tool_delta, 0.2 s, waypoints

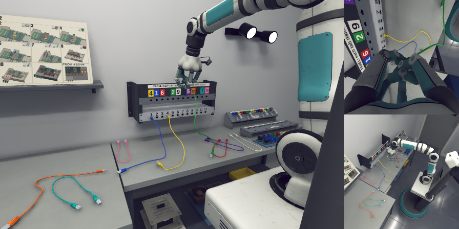R 64 103 843, -14 95 28, -46 19 -87, 7, tips 0 -6 140, -14 5 115, 5 10 138, -8 15 141, 20 7 90. Base. Camera 1308, 0 27 96, 100 -2 0

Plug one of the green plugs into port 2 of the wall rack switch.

R481522536497501516493t500516487i495501492m496489492r504490494l499499504 B500500500
